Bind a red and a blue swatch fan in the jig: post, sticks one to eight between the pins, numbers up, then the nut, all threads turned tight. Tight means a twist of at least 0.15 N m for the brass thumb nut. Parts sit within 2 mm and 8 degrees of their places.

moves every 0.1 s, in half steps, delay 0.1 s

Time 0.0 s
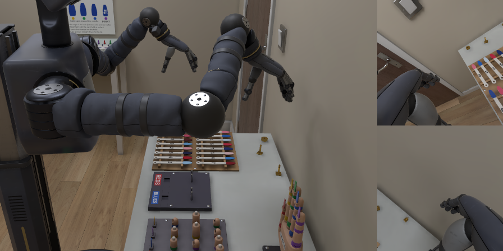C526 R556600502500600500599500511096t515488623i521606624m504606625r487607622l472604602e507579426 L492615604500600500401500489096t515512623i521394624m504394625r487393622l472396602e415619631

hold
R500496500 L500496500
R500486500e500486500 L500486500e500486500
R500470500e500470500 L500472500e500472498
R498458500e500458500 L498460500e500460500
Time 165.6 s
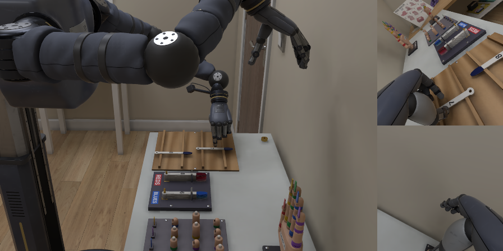C526 R554566475500600500600500494096t515488623i521606624m504606625r487607622l472604602e493546409 L525663548500600491501509600007t515469624i516438625m506456574r491460566l479461560e466588614

L502520500
L498510500
L498504500
hold
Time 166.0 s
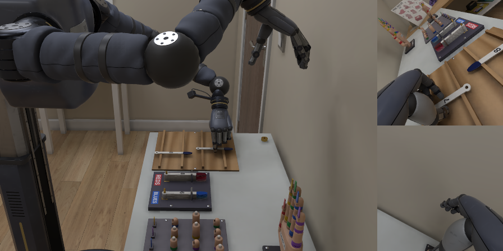C526 R554566475500600500600500494096t515488623i521606624m504606625r487607622l472604602e493546409 L525668547499600491501509600007t515469624i516438625m506456574r491460566l479461560e467590612

Lt500496500i500504500
Lt500495500i500505500
Lt500495500i500505500
Li500504500
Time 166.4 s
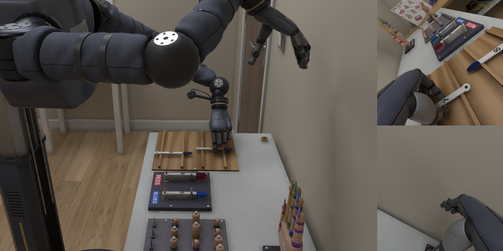C526 R554566475500600500600500494096t515488623i521606624m504606625r487607622l472604602e493546409 L525668547500600491501509600002t515466625i516441626m506456574r491460566l479461560e467590611

L500498500t501498499i501503499m500500499r500500499l500500499
L500490500m500500498r500500498l500500498
L500480500
L497458492t500498499m500500498r499500498
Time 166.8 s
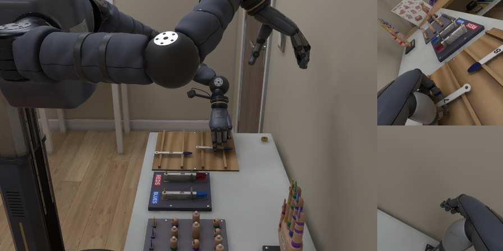C526 R554566475500600500600500494096t515488623i521606624m504606625r487607622l472604602e493546409 L525667547500600491501509600002t515466624i516442626m506456573r491460565l479461559e467590612

L489442477e500470518
L478454448500500498500e507480507
L469478417e513498493
L463494401
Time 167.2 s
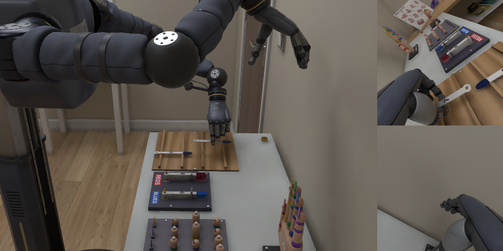C526 R554566475500600500600500494096t515488623i521606624m504606625r487607622l472604602e493546409 L522657539501600491501509600002t515466624i516442626m506456572r490460564l478461558e467585614

L463498401
L463500401500500498500
L463500401
L463498403
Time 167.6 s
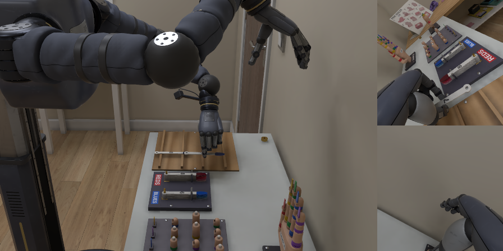C526 R554566475500600500600500494096t515488623i521606624m504606625r487607622l472604602e493546409 L514657517501600492502508600002t515466624i516442626m506456572r490460564l478461558e472589609

L463498403
L461500402500500498500e530522446
L461500404
L466500409
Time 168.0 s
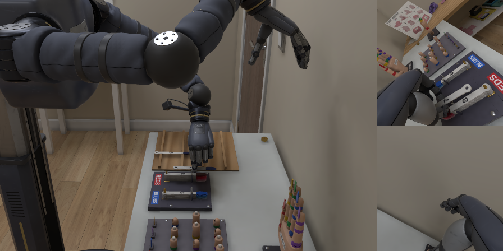C526 R554566475500600500600500494096t515488623i521606624m504606625r487607622l472604602e493546409 L505657495502600492502508600002t515466624i516442626m506456572r490460564l478461558e479594598

L469502417500498498500
L475508438
L484514462
L494510483
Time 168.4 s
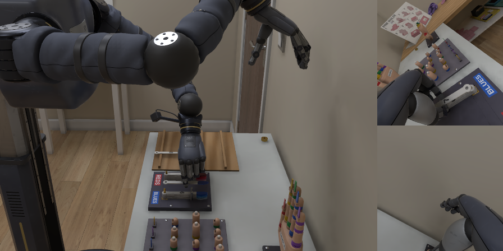C526 R554566475500600500600500494096t515488623i521606624m504606625r487607622l472604602e493546409 L499658479503600492501508600002t515466624i516442626m506456572r490460564l478461558e482600585

hold
L500500502
hold
hold
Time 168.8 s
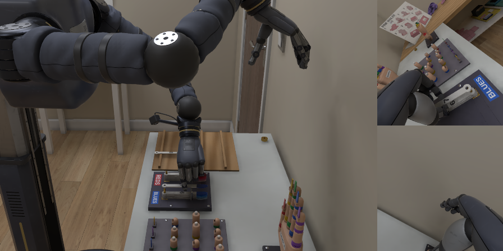C526 R554566475500600500600500494096t515488623i521606624m504606625r487607622l472604602e493546409 L499659478503600492501508600002t515466624i516442626m506456572r490460564l478461558e482602583

L498502500498498500500
L498504498498496500500
L498504500500496500500
L500506500
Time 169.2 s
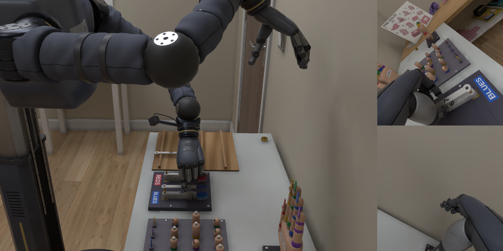C526 R554566475500600500600500494096t515488623i521606624m504606625r487607622l472604602e493546409 L499659478503600491499509600002t515466624i516442626m506456572r490460564l478461558e482602583

L500506500
L500504498
L500504498
L500502498
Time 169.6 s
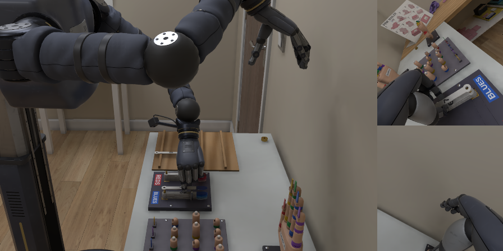C526 R554566475500600500600500494096t515488623i521606624m504606625r487607622l472604602e493546409 L499661478503600491499509600002t515466624i516442626m506456572r490460564l478461558e481603583

L502502500
L504500502
L500500504
L496500504
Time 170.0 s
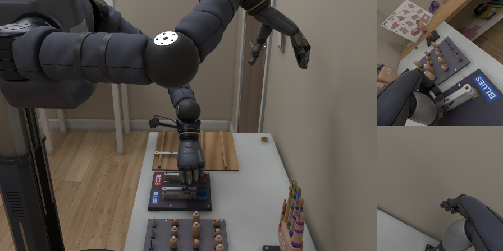C526 R554566475500600500600500494096t515488623i521606624m504606625r487607622l472604602e493546409 L499661478503600491499509600002t515466624i516442626m506456572r490460564l478461558e481603582

L494502503
L496502498
L500502496
L502502496
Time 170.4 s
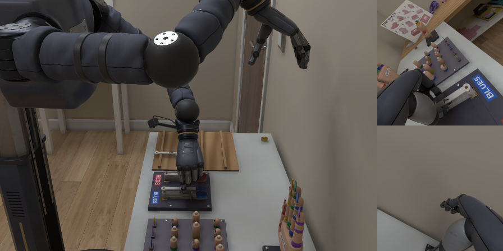C526 R554566475500600500600500494096t515488623i521606624m504606625r487607622l472604602e493546409 L498661478503600491499509600002t515466624i516442626m506456572r490460564l478461558e481603583

L502504500
L500504502
L500506502
L502506500500500502500
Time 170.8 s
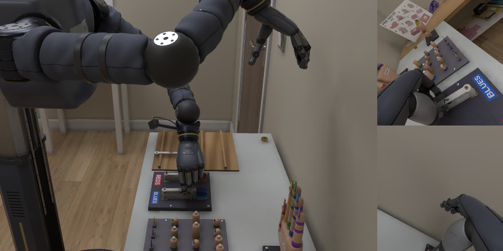C526 R554566475500600500600500494096t515488623i521606624m504606625r487607622l472604602e493546409 L499662478503600491499509600002t515466624i516442626m506456572r490460564l478461558e481604583

L502504500
hold
L500500500
hold
hold
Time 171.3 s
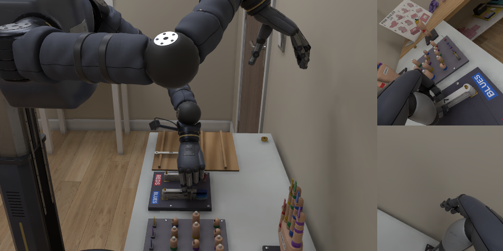C526 R554566475500600500600500494096t515488623i521606624m504606625r487607622l472604602e493546409 L499663478502600491499509600002t515466624i516442626m506456572r490460564l478461558e481604582

L500504500500500496500
L498506500499500494500
L496504500
L496502500
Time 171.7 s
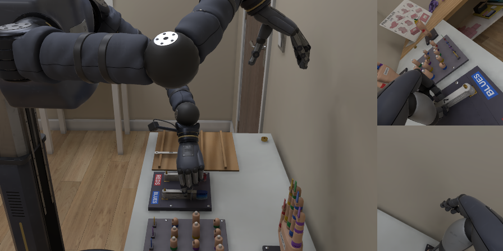C526 R554566475500600500600500494096t515488623i521606624m504606625r487607622l472604602e493546409 L499664478505599491499509600002t515466624i516442626m506456572r490460564l478461558e480604582

hold
L498500500
L500500500500500504500
L502500500499500508500t501498500i500501500
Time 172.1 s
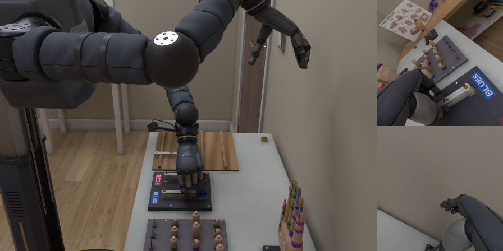C526 R554566475500600500600500494096t515488623i521606624m504606625r487607622l472604602e493546409 L498664478505599491499509600002t515466624i516442626m506456572r490460564l478461558e480604583

Lt500499500
Lt500501500i500499500
Lt500503500i500498500
L500500500t500504500i500496500
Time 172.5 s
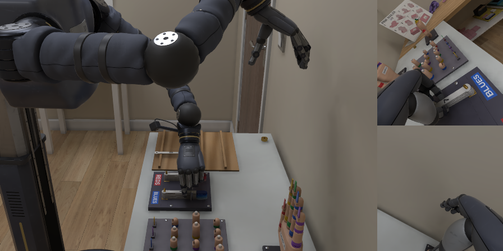C526 R554566475500600500600500494096t515488623i521606624m504606625r487607622l472604602e493546409 L499664478501600491499509600003t515467624i516441626m506456572r490460564l478461558e481604582

hold
Lt500501500i499496500m500500501r500500501l500500501
Lm500500502r500500502
hold
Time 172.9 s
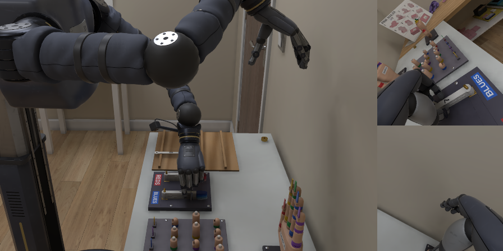C526 R554566475500600500600500494096t515488623i521606624m504606625r487607622l472604602e493546409 L499664478502600491499509600008t515470624i516437626m506456572r490460564l478461558e481604582

Ll501500501
L500498500
L500488500t500501500
L498476504
L496464521
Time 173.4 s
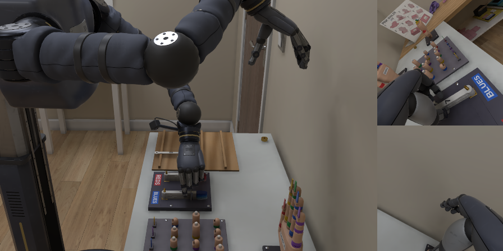C526 R554566475500600500600500494096t515488623i521606624m504606625r487607622l472604602e493546409 L499662478501600491499510600009t515470624i515436626m506456574r490460566l479461559e481604582

L494458541
L490472572
L484490594500502502500i500502500
L481500603t500498500i500504499r500500499l500500499
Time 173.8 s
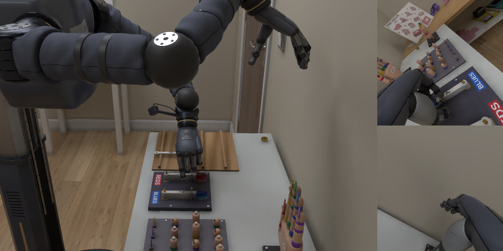C526 R554566475500600500600500494096t515488623i521606624m504606625r487607622l472604602e493546409 L497656490502600491499509600010t515471624i515436626m506456574r490460566l479461559e479599592

L481500605i500501500r500500501l500500501
L483500602l500500501e454450577
L483500602502502502500r500500501l500500501
L483502602
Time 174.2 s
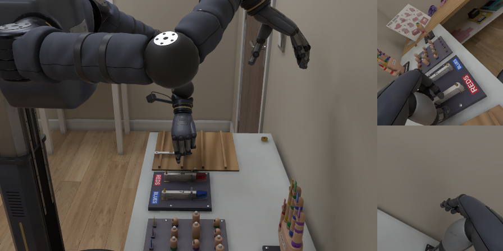C526 R554566475500600500600500494096t515488623i521606624m504606625r487607622l472604602e493546409 L493656513501600491499509600007t515469624i516438626m506456574r490460566l478461560e469590611

L485502602500502502500
L486506594
L487514582500502500500
L492526553
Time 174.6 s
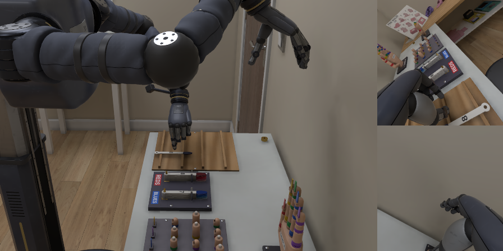C526 R554566475500600500600500494096t515488623i521606624m504606625r487607622l472604602e493546409 L490656535500600491500509600007t515469624i516438626m506456574r490460566l478461560e456579623

L497534525
L499524508
hold
hold
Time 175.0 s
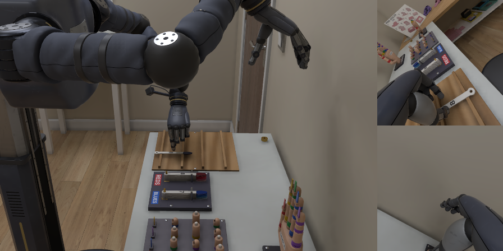C526 R554566475500600500600500494096t515488623i521606624m504606625r487607622l472604602e493546409 L489662540500600491501509600007t515469624i516438626m506456574r490460566l478461560e452578625

hold
hold
L500518498
L500534498
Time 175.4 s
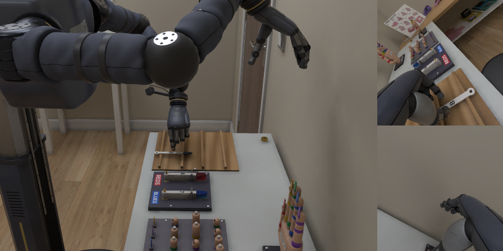C526 R554566475500600500600500494096t515488623i521606624m504606625r487607622l472604602e493546409 L489662540500600491501509600007t515469624i516438626m506456574r490460566l478461560e453578625

L500530500500500502500
L500520500
L500510500
hold
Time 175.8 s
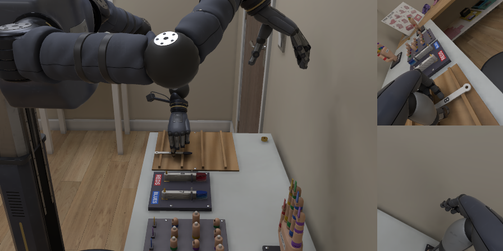C526 R554566475500600500600500494096t515488623i521606624m504606625r487607622l472604602e493546409 L489668540499600491501509600007t515469624i516438626m506456574r490460566l478461560e453581624

hold
Lt500495500i500506500
hold
Lt500495500i501507500
Lt500499500
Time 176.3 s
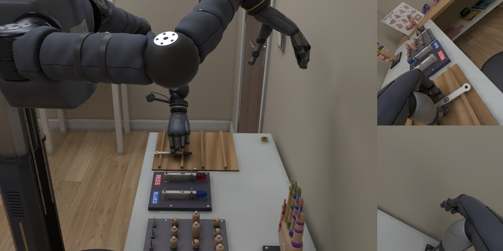C526 R554566475500600500600500494096t515488623i521606624m504606625r487607622l472604602e493546409 L489668540499600491501509600002t515466625i516441626m506456574r490460566l478461560e454582624

Lt500498499i501504498m500500499r500500499l501500499
Lr500500498l501500498
L500496500m500500498
L500488500t501497499r500500498l500500498
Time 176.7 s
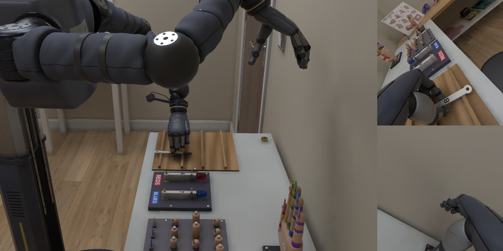C526 R554566475500600500600500494096t515488623i521606624m504606625r487607622l472604602e493546409 L489668540499600491501509600002t515467625i516443625m506456573r490460565l479461559e454582624

L499468494
L500446486
L506446463
L512468426500500498500e544514475
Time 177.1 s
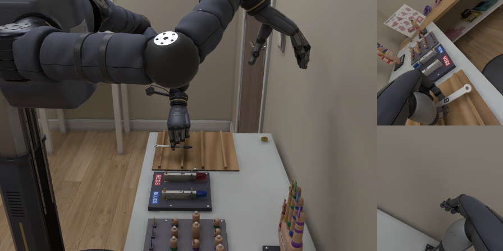C526 R554566475500600500600500494096t515488623i521606624m504606625r487607622l472604602e493546409 L489660538500600491501509600002t515467624i516443625m506456572r490460564l479461557e453579625

L518488402
L519496395
L517500396502500498500
L517500398
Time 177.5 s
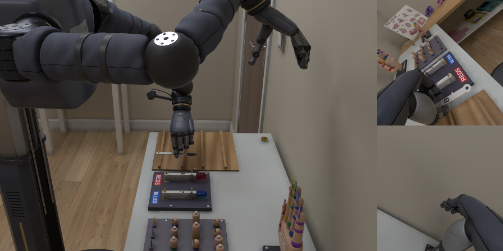C526 R554566475500600500600500494096t515488623i521606624m504606625r487607622l472604602e493546409 L493657517501600491501509600002t515467624i516443625m506456572r490460564l478461557e465585616

L515498398
L515498398498500498500
L515500400
L516500406500500498500
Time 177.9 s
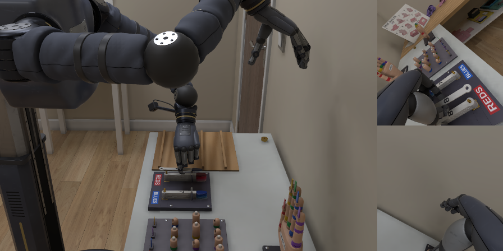C526 R554566475500600500600500494096t515488623i521606624m504606625r487607622l472604602e493546409 L496657494502600491502509600002t515467624i516443625m506456572r490460564l478461557e476595599

L512504422
L508512447
L505514471
hold
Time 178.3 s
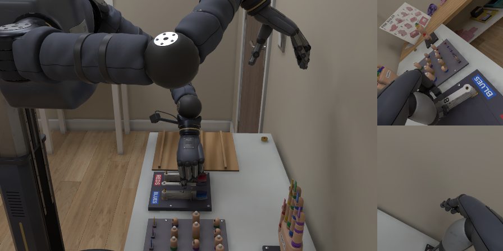C526 R554566475500600500600500494096t515488623i521606624m504606625r487607622l472604602e493546409 L499659479502600492502508600002t515467624i516443625m506456572r490460564l478461557e482601584

hold
hold
hold
L500500498500496498500
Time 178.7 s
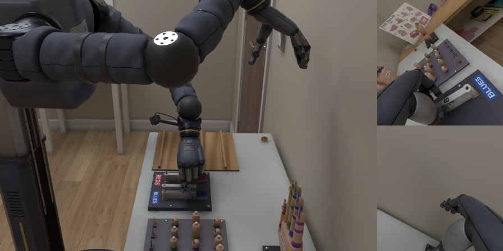C526 R554566475500600500600500494096t515488623i521606624m504606625r487607622l472604602e493546409 L499659478503600491502509600002t515467624i516443625m506456572r490460564l478461557e482602583

L500502498500492498500
L498504498
L498504500
L500504500
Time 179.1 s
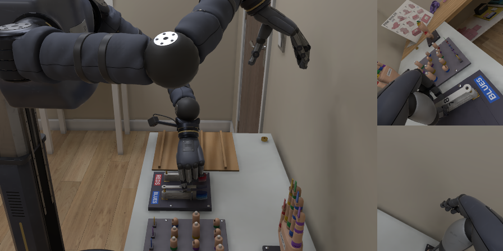C526 R554566475500600500600500494096t515488623i521606624m504606625r487607622l472604602e493546409 L499660478504600491498509600002t515467624i516443625m506456572r490460564l478461557e481603583

L500506500
L500504498
L500502496
L502502500
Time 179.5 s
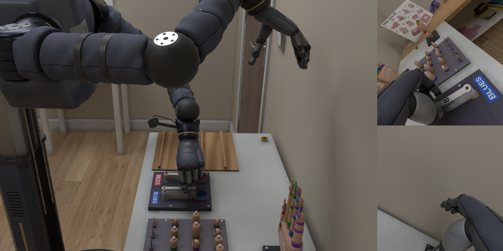C526 R554566475500600500600500494096t515488623i521606624m504606625r487607622l472604602e493546409 L499661478504600491498509600002t515467624i516443625m506456572r490460564l478461557e481603583

L502502504
L500500504
L496500504
L496500502
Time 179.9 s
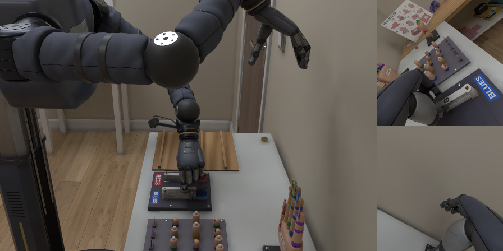C526 R554566475500600500600500494096t515488623i521606624m504606625r487607622l472604602e493546409 L499661478504600491498509600002t515467624i516443625m506456572r490460564l478461557e481603583

L496502498
L498502496
L502502496
L502504500
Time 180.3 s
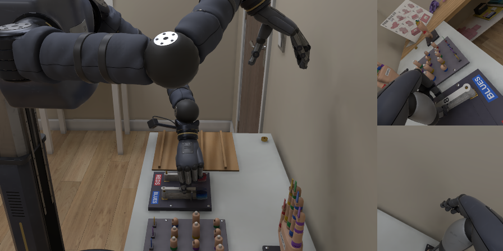C526 R554566475500600500600500494096t515488623i521606624m504606625r487607622l472604602e493546409 L498661478504600491498509600002t515467624i516443625m506456572r490460564l478461557e481604583

L502504502
L500506502
L500506500
hold
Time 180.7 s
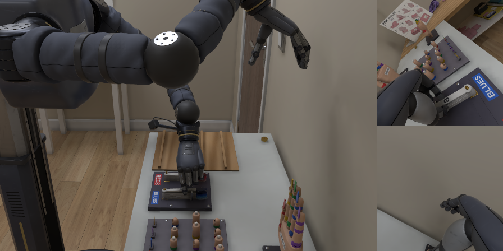C526 R554566475500600500600500494096t515488623i521606624m504606625r487607622l472604602e493546409 L499663478504600491498509600002t515467624i516443625m506456572r490460564l478461557e481604582

hold
hold
L500502500500500498500
L502504500
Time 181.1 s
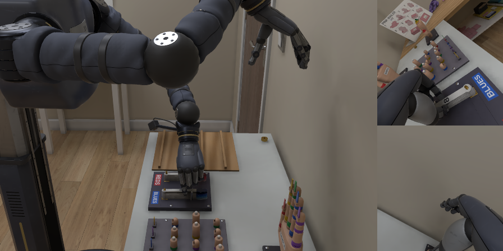C526 R554566475500600500600500494096t515488623i521606624m504606625r487607622l472604602e493546409 L499663478504600491498509600002t515467624i516443625m506456572r490460564l478461557e481604582

L500504500
L498502500
L496500500
Le504494502
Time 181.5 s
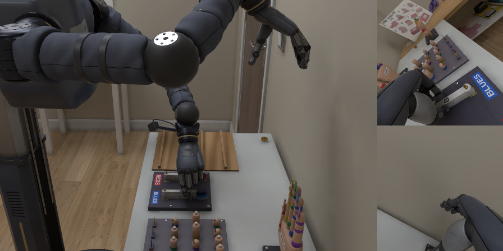C526 R554566475500600500600500494096t515488623i521606624m504606625r487607622l472604602e493546409 L499664478505600491498509600002t515467624i516443625m506456572r490460564l478461557e480604582

L500500500500500504500
L502500500501500506500i500502500
Lt500499500i500501500
Lt500501500i500499500
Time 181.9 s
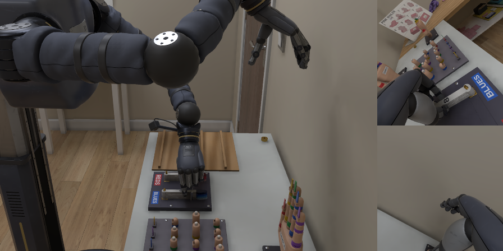C526 R554566475500600500600500494096t515488623i521606624m504606625r487607622l472604602e493546409 L499664478502600491498509600002t515467624i516442626m506456572r490460564l478461557e481603582

Lt500502500i500498500
Lt500504500i500496500
hold
Lt500502500i499496500m500500501r500500501l500500501
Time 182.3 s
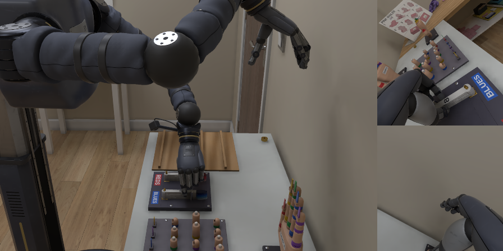C526 R554566475500600500600500494096t515488623i521606624m504606625r487607622l472604602e493546409 L499664478502600491498509600006t515469624i516440626m506456572r490460564l478461557e481603582

Lm500500502r500500502
Li499498500l500500502
hold
L500498500
L500488500
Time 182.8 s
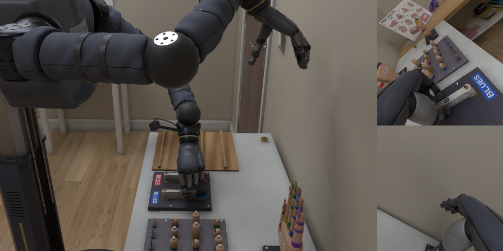C526 R554566475500600500600500494096t515488623i521606624m504606625r487607622l472604602e493546409 L499664478502600491498509600009t515471624i515437626m506456574r490460566l478461559e481603582

L500476500l501500500
L500470500
L500466500
L500468500
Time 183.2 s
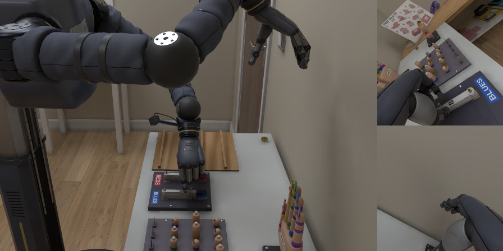C526 R554566475500600500600500494096t515488623i521606624m504606625r487607622l472604602e493546409 L499658478502600492498509600009t515471624i515437626m506456574r490460566l479461559e482602583

L500474500
L500486502
hold
L498500500
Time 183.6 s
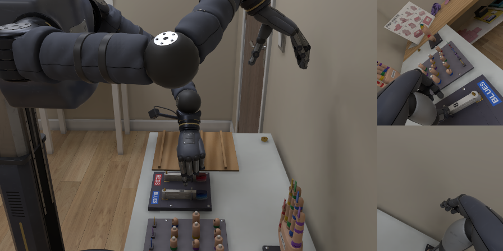C526 R554566475500600500600500494096t515488623i521606624m504606625r487607622l472604602e493546409 L499654478502600491498509600009t515471624i515437626m506456574r490460566l479461559e483600583

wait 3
Lt500501500i500497500m500501501
Lt500510502i500487502m499499510
Lt500524502i503473502m498487534
Lt500534499i507465499m497459547
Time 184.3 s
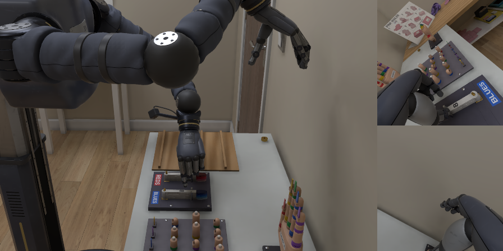C526 R554566475500600500600500494096t515488623i521606624m504606625r487607622l472604602e493546409 L499654478502600491498509600018t515476626i515429627m506456580r490460566l479461559e483600584

Lt500532497i506472497m499446539
Li506484496m502452517
Li503494498m503473502
Lm502488499
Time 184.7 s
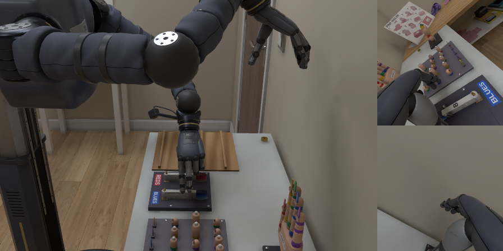C526 R554566475500600500600500494096t515488623i521606624m504606625r487607622l472604602e493546409 L499654478502600491498509600096t515511623i523396625m505401626r490460566l479461559e483600584

hold
hold
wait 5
L516500518500490500500t500492501i500506501m500504500
L532500539500478500500t500484501i500516501m500512500
